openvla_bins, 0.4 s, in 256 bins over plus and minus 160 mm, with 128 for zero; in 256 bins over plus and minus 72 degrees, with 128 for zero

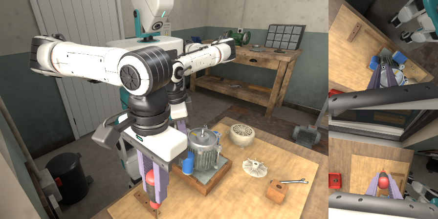R -20 170 388, 2 87 49, -70 -33 63, 28. L 72 104 650, 21 82 54, -3 -54 84, 18. Base. Camera 597, -2 -87 -49

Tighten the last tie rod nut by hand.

128 128 128 128 128 128 1 128 128 128 124 110 116 17 128 128 128
